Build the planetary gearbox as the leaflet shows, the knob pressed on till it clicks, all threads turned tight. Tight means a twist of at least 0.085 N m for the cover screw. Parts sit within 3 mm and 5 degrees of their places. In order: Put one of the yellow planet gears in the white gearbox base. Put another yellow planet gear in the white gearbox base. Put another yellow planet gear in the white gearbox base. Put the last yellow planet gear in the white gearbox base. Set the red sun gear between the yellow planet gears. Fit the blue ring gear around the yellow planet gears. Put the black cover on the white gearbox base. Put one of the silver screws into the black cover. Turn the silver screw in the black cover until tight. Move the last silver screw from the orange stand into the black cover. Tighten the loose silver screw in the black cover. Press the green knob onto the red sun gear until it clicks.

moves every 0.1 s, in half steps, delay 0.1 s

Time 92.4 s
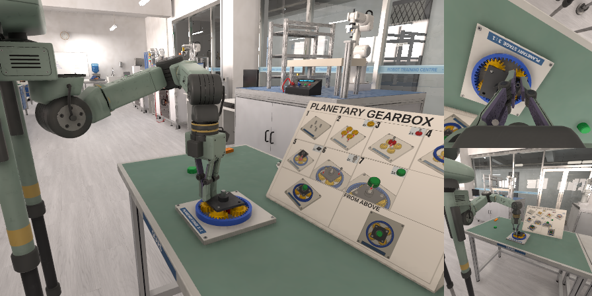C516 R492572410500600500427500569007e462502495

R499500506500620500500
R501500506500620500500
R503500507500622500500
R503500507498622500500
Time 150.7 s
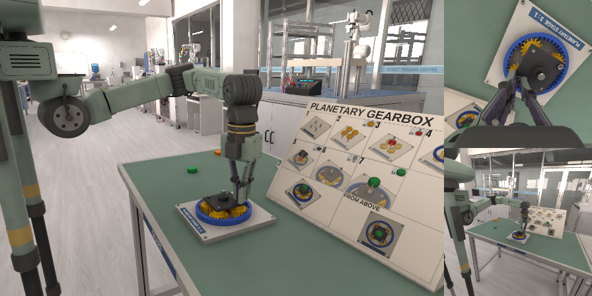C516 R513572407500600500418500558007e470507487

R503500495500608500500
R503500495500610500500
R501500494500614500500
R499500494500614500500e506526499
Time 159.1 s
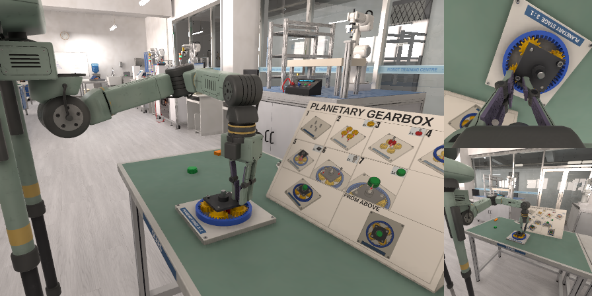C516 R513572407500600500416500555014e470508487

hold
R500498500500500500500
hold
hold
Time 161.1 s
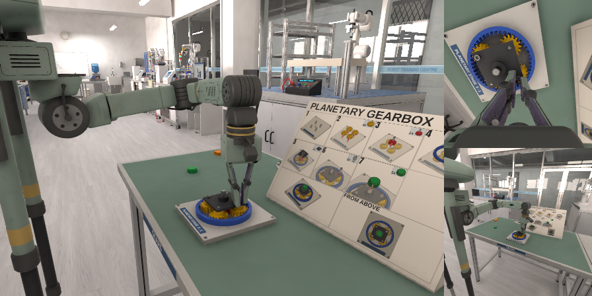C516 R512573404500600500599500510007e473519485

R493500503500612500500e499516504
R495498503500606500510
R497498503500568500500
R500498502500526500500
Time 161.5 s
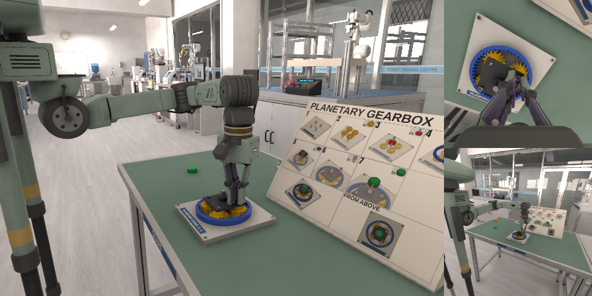C516 R511572404500600500578500438009e473521486

hold
hold
hold
R503500497500454500500
R505502495500410502500
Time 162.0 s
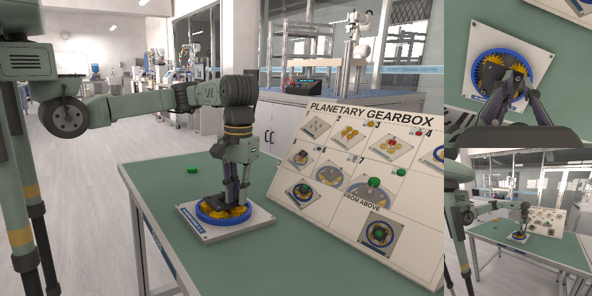C516 R511572405500600500575500434018e473522486

R505500497500392502500e503496495
R506500499500388500500
R506500499500388500500
R506502501500390500500
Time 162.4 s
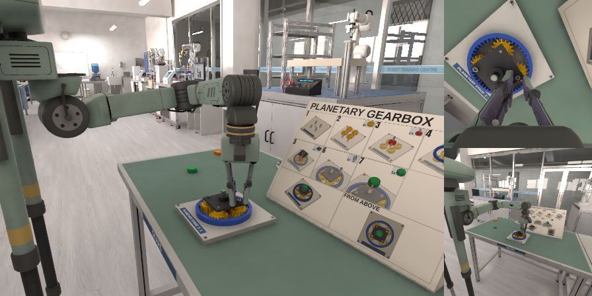C516 R512572404500600500600500501018e474520485

R505500503500390500500
R505500505500390500500
R505500505500390500500
R503500505500390500500
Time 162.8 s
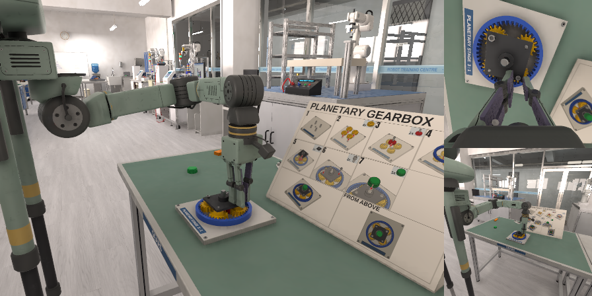C516 R514573404500600500568500573018e473517485

R503500507500392500500
R501500506500390500500e495490505
R499500506500390500500
R497500505500390502500
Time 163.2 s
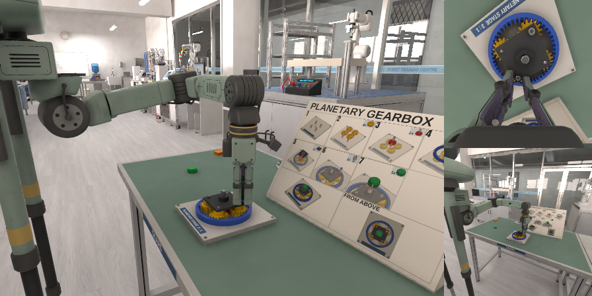C516 R514573406500600500494500600018e472514486

R497500505500388502500
R495500505500400500482
R495500503500434500500
hold
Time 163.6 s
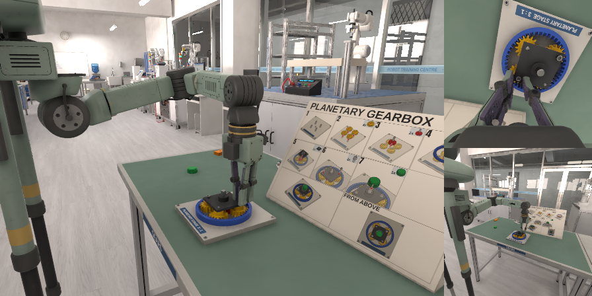C516 R513573407500600500425500566017e471510487

R500500500500496500500
hold
hold
hold
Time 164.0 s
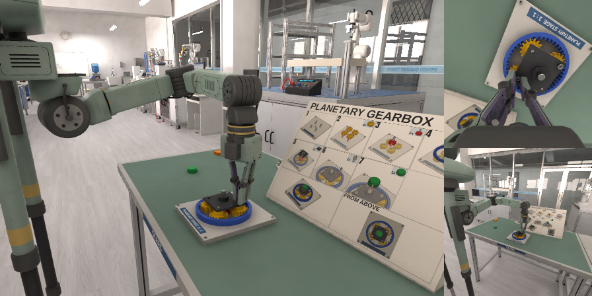C516 R513573407500600500418500557008e470509487

hold
R502500500500508500500
R502500498500546500500
R505500497500588500500
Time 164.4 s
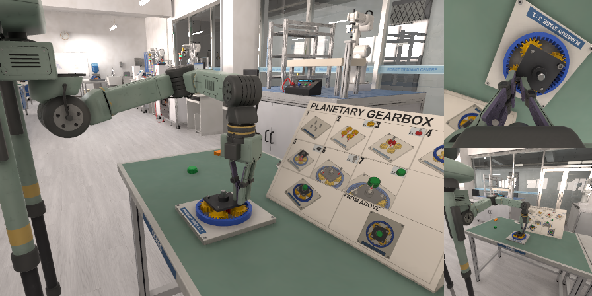C516 R513573407500600500419500559007e470509487

R503500495500608500500e510524494
R503500495500612500500
R501500494500612500500
R501500494500612500500
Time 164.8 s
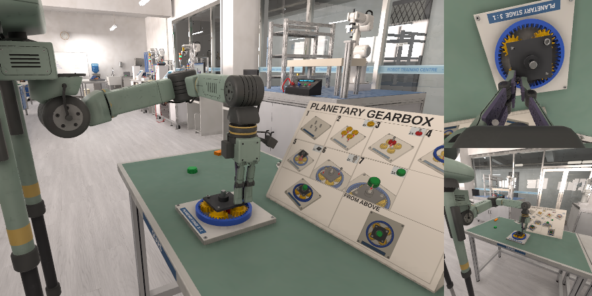C516 R514573406500600500479500598007e472513486

R500500492498616500500
R497500493498616500500
R497500493498614500500
R495500493498612500500e505522497
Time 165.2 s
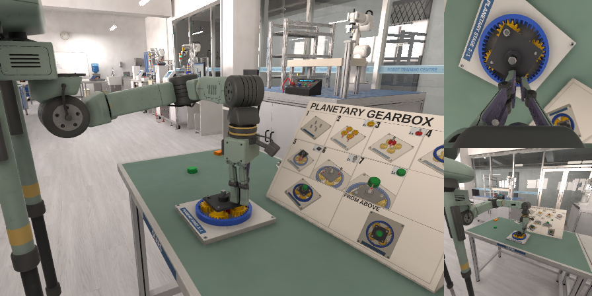C516 R513573405500600500559500581007e473516485

R495500495498612500500
R493500496498612500500
R493500496498612500500
R492500498500608500500
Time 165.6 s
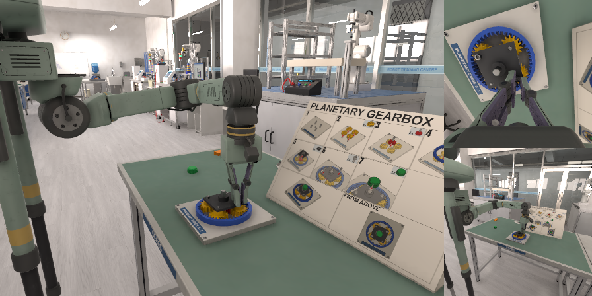C516 R512573404500600500599500514007e473519485

R494500499500570502500
hold
R498500498
R498500498500502500500
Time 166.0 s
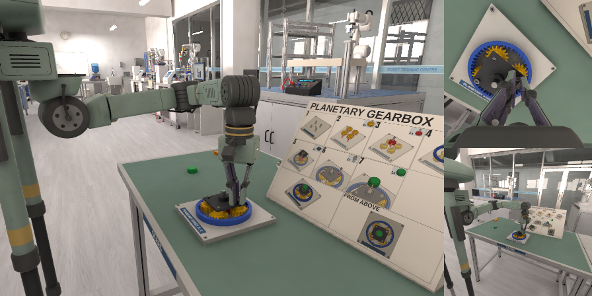C516 R512573404500600500593500463008e473521486

R498500498500502500512
hold
hold
hold
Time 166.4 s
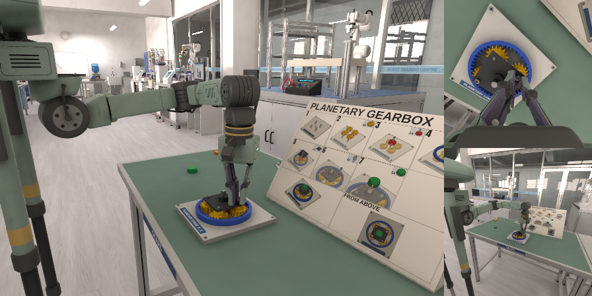C516 R512573404500600500593500462013e474521485

R500496500
R500478500
R497460505
R484454533
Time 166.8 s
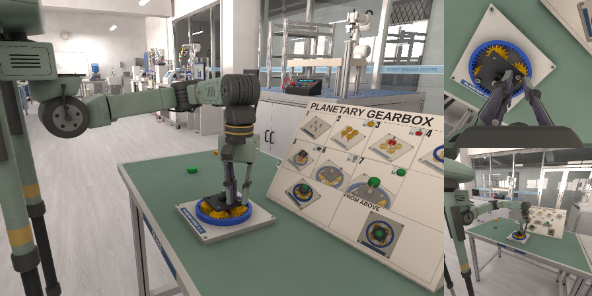C516 R512571404500600500593500462020e474520485

R471458565500500500535
R462474594
R455492611e416480592
R449502618e401482594
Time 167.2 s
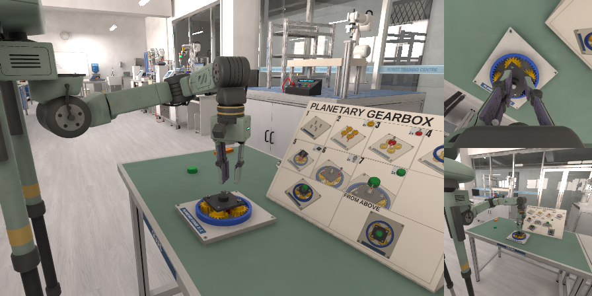C516 R506563416501600500593500462026e465516496

R446502621
R448500622
R451500618
R448502620e376490558
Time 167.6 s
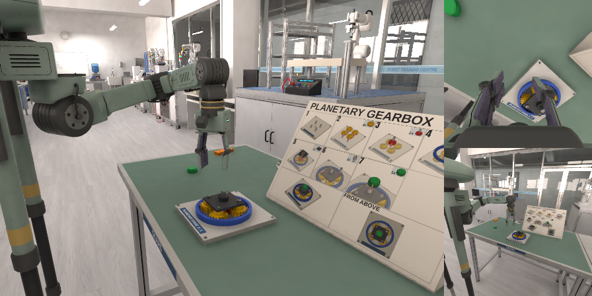C516 R495563442501600500593499462055e443515515

R449502618e373484547
R449500618
R451502618
R455518607
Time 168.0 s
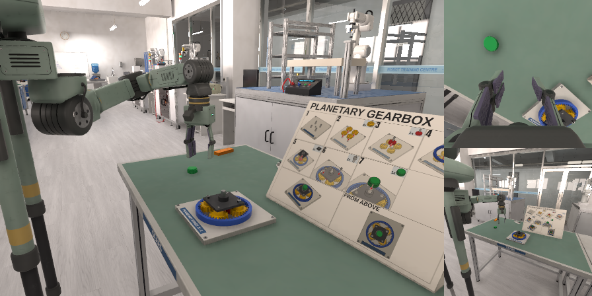C516 R484563467500600500593499462055e416515525

R462534588
R477542554
R490540524
R499524504
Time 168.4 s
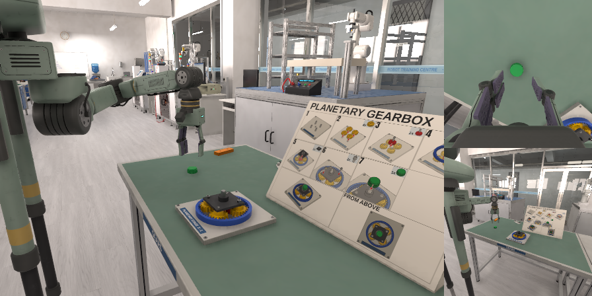C516 R476569486500600500593500462055e397522528

R500508500
hold
R500500500
R500502500
R500514498
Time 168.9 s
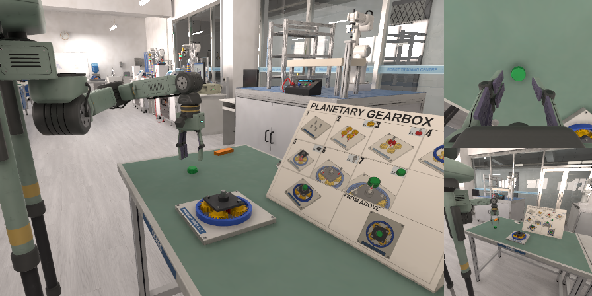C516 R476572486500600500593500462055e397523528

R500526498
R500536498
R500540498
R500536498
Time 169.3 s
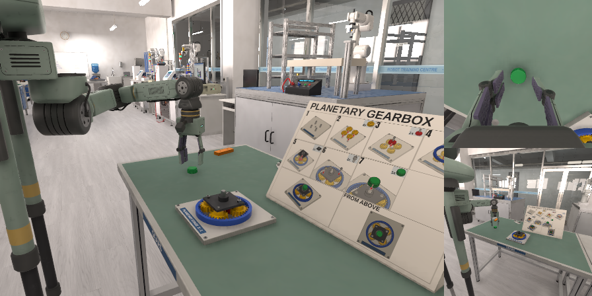C516 R476577486500600500593500462055e397526529

R502526500
R500512500
R500504500
hold
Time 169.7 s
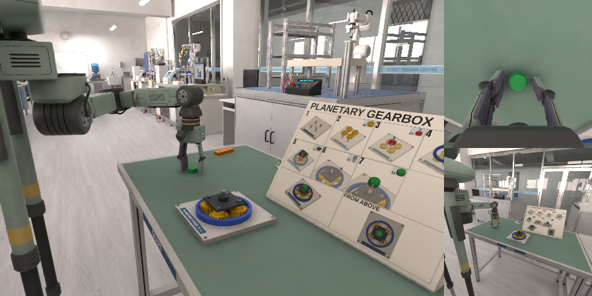C516 R476582486500600500593500462055e397528529

R500500500500500500471
hold
hold
hold
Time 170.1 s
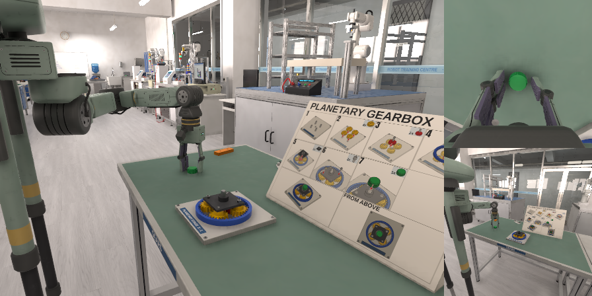C516 R476582486500600500593500462048e397528529

hold
hold
hold
hold
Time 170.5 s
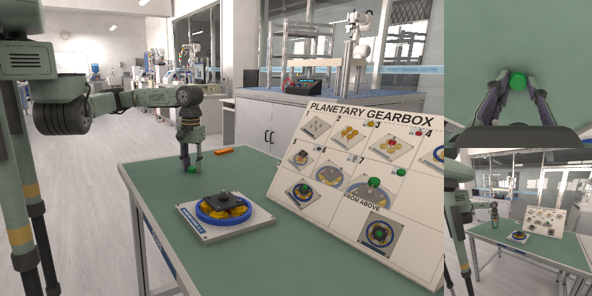C516 R476582486500600500593500462035e397528529

hold
hold
hold
hold
R500480500
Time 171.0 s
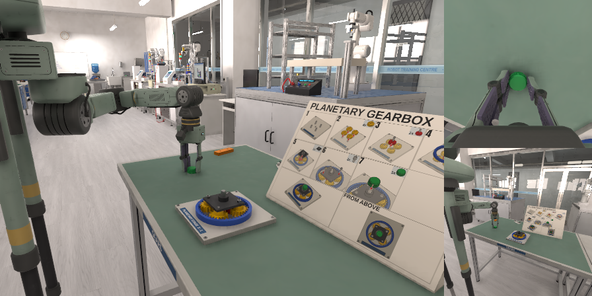C516 R476582486500600500593500462034e397528529

R500460500
R500444500
R503438497
R508432481
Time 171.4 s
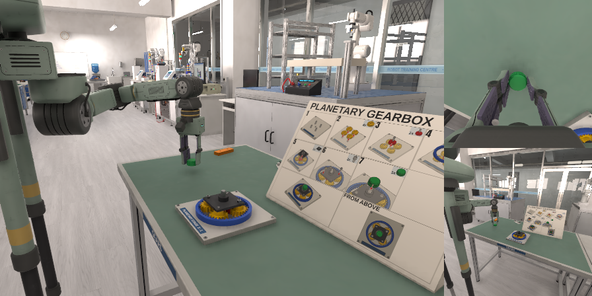C516 R476573486500600500593500462034e397525528

R513436460e531430491
R525454428e556428486
R532476405e582454484
R539490390e599470479
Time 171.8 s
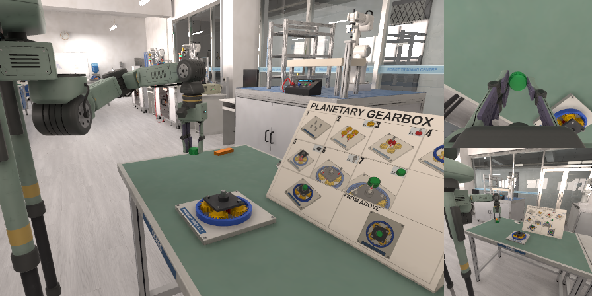C516 R480562475500600501593500462034e404512527

R540496386498500500500
R538498388
R537498389
R540498386e610494447
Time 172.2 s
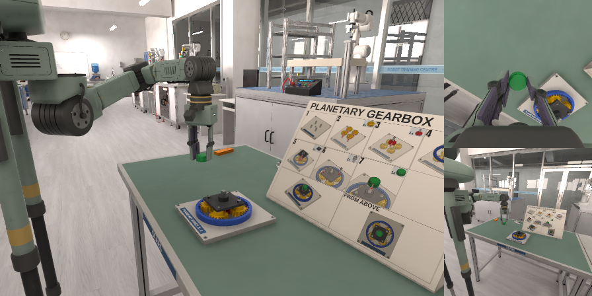C516 R488561451500600501593501462034e427506520

R538498388e608502438
R537498389
R537498389
R535500397
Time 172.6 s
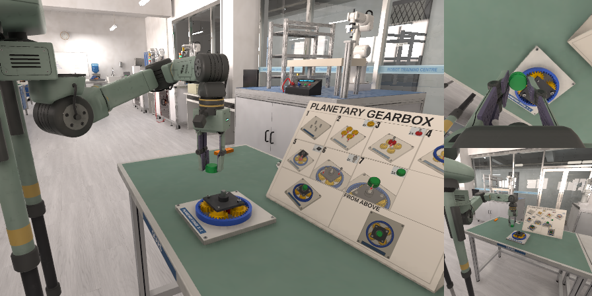C516 R496560427499600500593501462034e450504507

R532504411
R522510437
R513516462
R505512485
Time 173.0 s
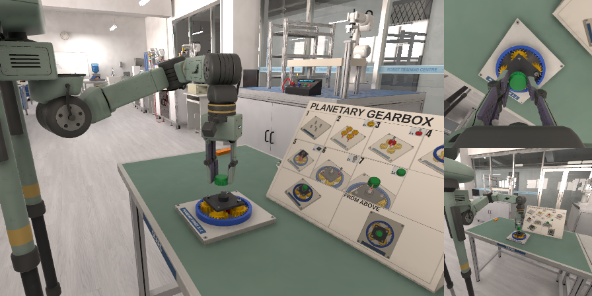C516 R502562410500600500593500462034e464503492

hold
hold
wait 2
R502502500
R502506500
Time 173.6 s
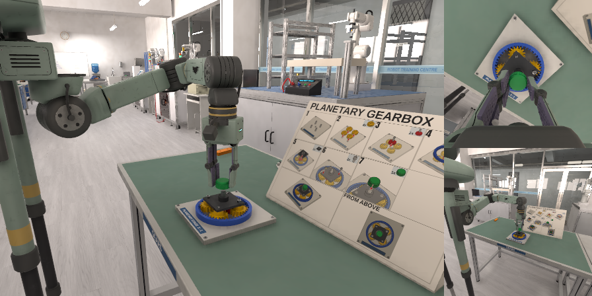C516 R503563409500600500593500462034e465503491

R502514500
R500520500
R500522500
R500520500
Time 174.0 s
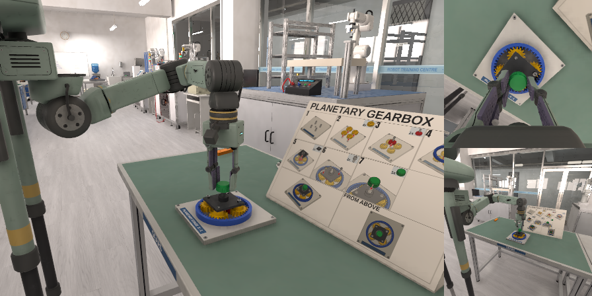C516 R503566409500600500593500462034e466505491

R500520500
R500520500
R500524500
R500530500
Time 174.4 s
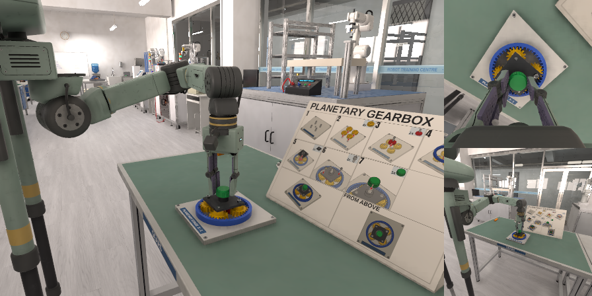C516 R503568409501600500593500462034e466506491

R500532500
hold
hold
hold
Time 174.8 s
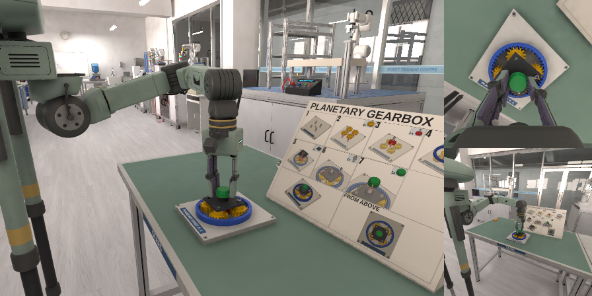C516 R503569409501600500593499462034e466506491

R502508500
R502498500
R500496500
R500496500
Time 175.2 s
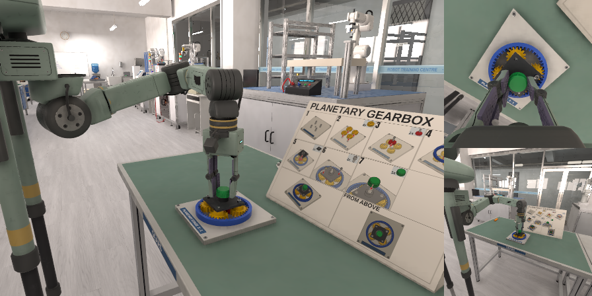C516 R503569409500600500593500462034e466506491

hold
hold
R500496500500500500522
hold
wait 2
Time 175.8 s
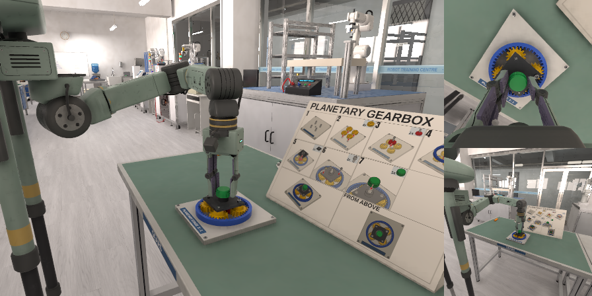C516 R503569409500600500593500462040e466506491

hold
hold
R500490500500500500524
R500472500
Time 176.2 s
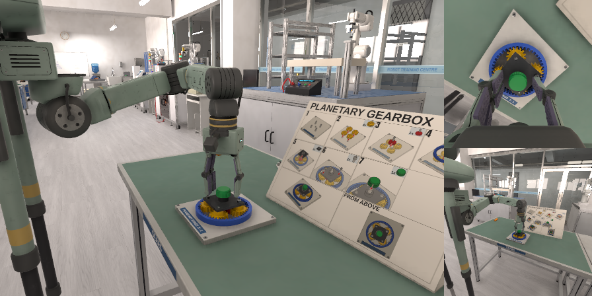C516 R503569409500600500593500462056e466506491

R496448499
R489428495
R482416490
R474412486
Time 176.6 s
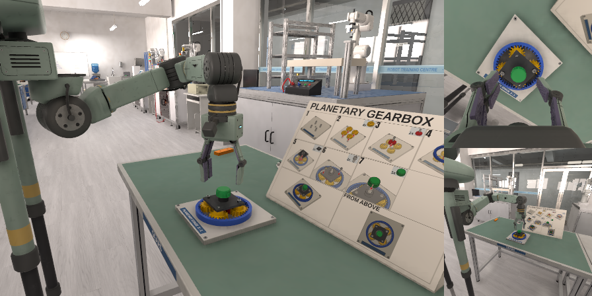C516 R502559408500600500593500462076e465501491

R472424486
R480446487
R489470493
hold
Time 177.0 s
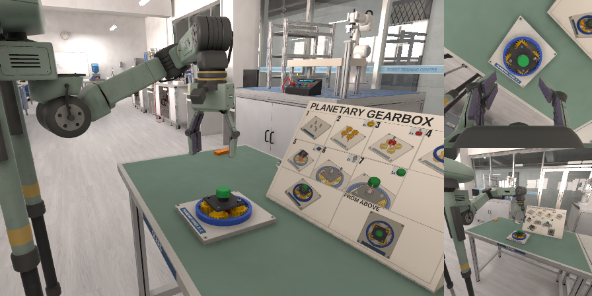C516 R497543405501600500593499462080e463493489

R498498500
hold
hold
hold
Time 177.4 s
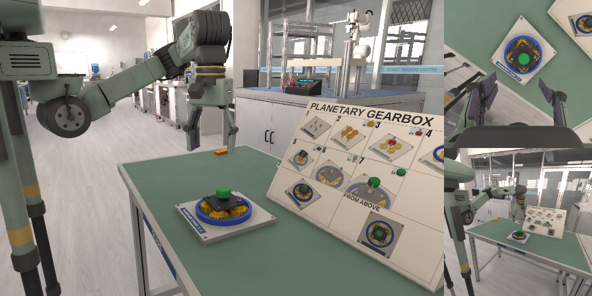C516 R496541405500600500593500462080e463493488

hold
hold
hold
hold
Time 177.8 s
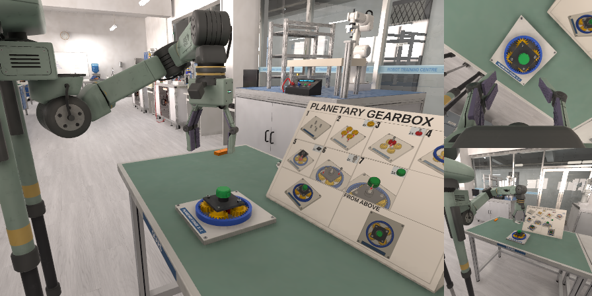C516 R496541405500600500593500462080e463493488

hold
hold
hold
hold
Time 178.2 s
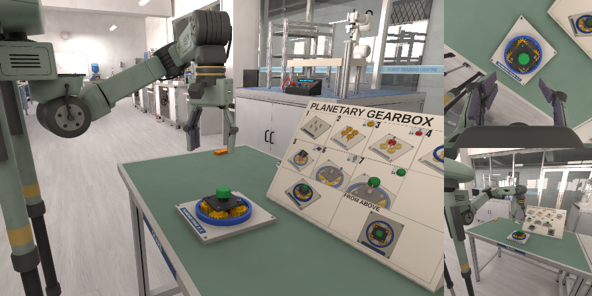C516 R496541405500600500593500462080e463493488

done
